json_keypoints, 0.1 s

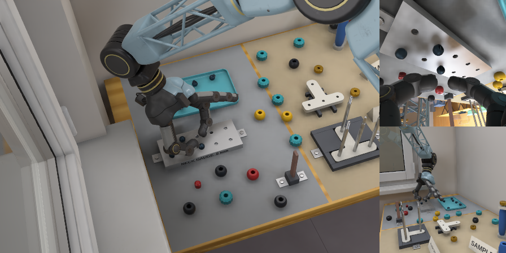R 613 376 825, -29 -44 -85, 71 -70 12, 15, tips 0 -20 158, 30 123 158, 0 18 160, -30 125 157. Base. Camera -47 462 1715, 62 -6 -78, -19 -98 -8
{"arm": {"points": [647.1, 428.5, 927.3, 600.4, 388.1, 823.0, 625.0, 363.9, 827.1], "thumb": [0.0, -20.2, 158.2], "index": [30.3, 123.4, 158.3], "middle": [0.0, 17.9, 160.1], "ring": [-30.3, 124.7, 156.7]}, "base": [0.0, 0.0, 0.000]}

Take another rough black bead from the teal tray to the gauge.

{"arm": {"points": [650.9, 429.0, 928.6, 605.0, 389.0, 823.8, 629.4, 364.9, 827.9], "thumb": [0.0, -19.4, 158.3], "index": [30.3, 125.0, 156.6], "middle": [0.0, 18.2, 160.5], "ring": [-30.3, 124.6, 156.9]}, "base": [-0.1, 0.0, 0.000]}
